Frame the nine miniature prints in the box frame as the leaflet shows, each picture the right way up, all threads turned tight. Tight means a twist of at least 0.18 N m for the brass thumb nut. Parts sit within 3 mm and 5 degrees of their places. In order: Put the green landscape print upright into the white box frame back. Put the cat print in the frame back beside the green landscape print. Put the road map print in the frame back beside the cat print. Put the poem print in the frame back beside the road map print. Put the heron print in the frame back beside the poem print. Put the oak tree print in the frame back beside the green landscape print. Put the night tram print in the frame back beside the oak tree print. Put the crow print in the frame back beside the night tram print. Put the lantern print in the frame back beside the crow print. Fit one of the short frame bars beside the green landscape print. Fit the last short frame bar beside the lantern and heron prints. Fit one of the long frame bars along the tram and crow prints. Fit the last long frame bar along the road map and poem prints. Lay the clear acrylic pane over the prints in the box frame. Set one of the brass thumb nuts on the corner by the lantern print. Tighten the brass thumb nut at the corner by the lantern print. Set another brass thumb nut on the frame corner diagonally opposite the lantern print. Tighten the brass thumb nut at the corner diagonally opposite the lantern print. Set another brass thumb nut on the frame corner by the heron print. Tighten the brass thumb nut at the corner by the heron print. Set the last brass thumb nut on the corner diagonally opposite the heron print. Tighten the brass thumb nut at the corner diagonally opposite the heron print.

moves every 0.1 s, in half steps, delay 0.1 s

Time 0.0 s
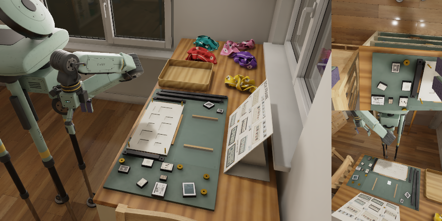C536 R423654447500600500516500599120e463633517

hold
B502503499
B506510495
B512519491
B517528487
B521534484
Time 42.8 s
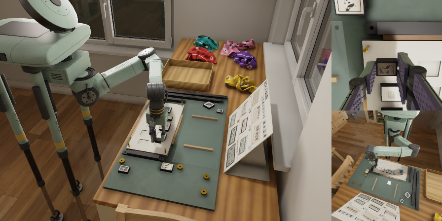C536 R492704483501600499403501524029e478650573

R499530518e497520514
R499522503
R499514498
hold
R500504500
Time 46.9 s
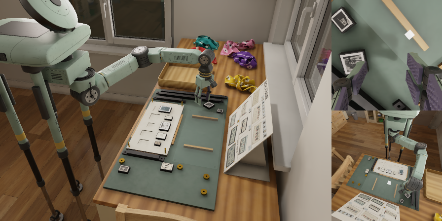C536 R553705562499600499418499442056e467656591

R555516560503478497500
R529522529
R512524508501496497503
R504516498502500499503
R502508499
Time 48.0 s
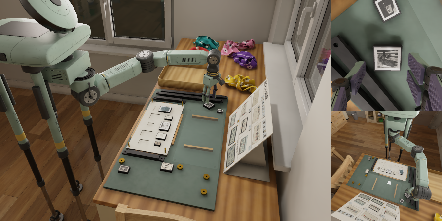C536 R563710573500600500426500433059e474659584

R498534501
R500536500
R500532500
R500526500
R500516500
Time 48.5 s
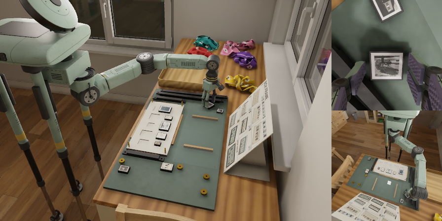C536 R562718573500600500426500433059e473663586

hold
hold
R500500500500500500484
hold
hold
hold
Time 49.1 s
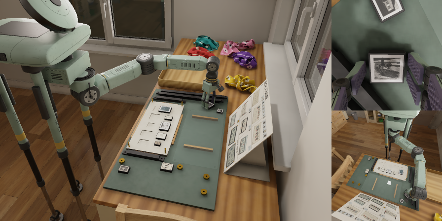C536 R562720573500600500426500433055e473664586

hold
hold
R500500500500500500492
hold
hold
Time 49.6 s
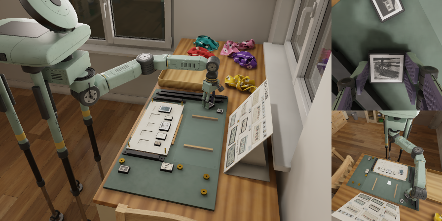C536 R562720573500600500426500433049e473664586

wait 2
R500482500500500500490
R499460498
R495430498500506500500
R485418495500514500500
R462438487500534500500
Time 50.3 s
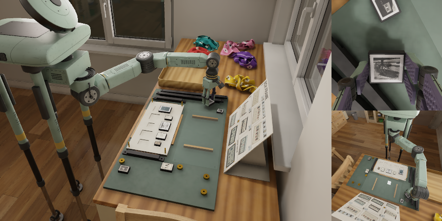C536 R562712572500600500425500434049e473660585

R439468478500556500500
R427492474500568500500
R424498473499572503500
R424502473499572503500
R424502473499572503500e457514542
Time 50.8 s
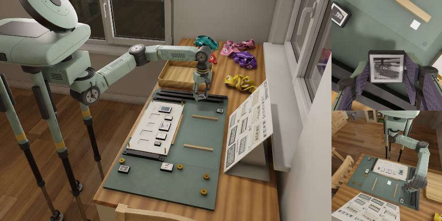C536 R547703567501600501403501476049e462655596

R424502473499572503500
R421502472499572503500
R423502471499572503500
R424502473499572503500
R424500473499570503500
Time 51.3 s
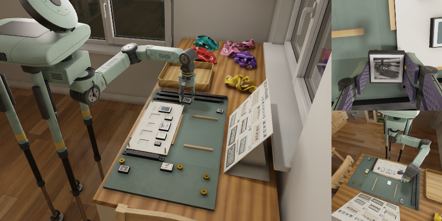C536 R528704560501600500408501539049e451658606

R424500473499572503500e455486523
R423502471499574503500e459478517
R421502472501574502500e462492518
R424502473499572503500
R424500473499570503500
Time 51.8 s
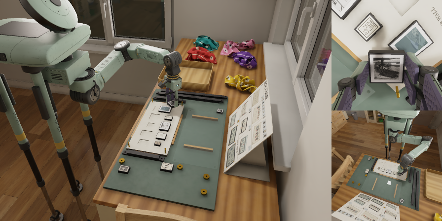C536 R508704553501600501450500586049e440656611

R424500473499572503500e464488513
R424502473500572500500e463484511
R434514475498564501500e474508511
R443526478499552503500e486530512
R467532488499530503500e492524508
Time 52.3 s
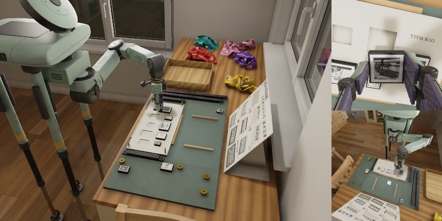C536 R489704546501600500510500600049e432657615

R488528496501512502500
R500520500
R502512499500500500500
R500508500
hold
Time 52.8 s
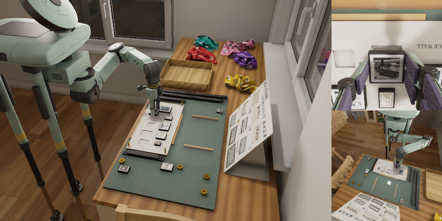C536 R485711544500600500524500597049e431661616

hold
hold
R500512500
R500524500
R500528500
R500522500
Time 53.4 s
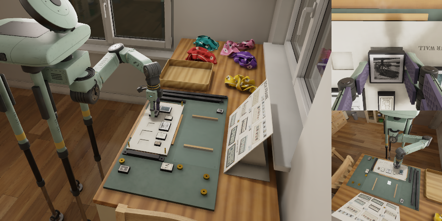C536 R485714544500600500524500597049e431662616

R500518500
R500514500
R500510500
hold
hold
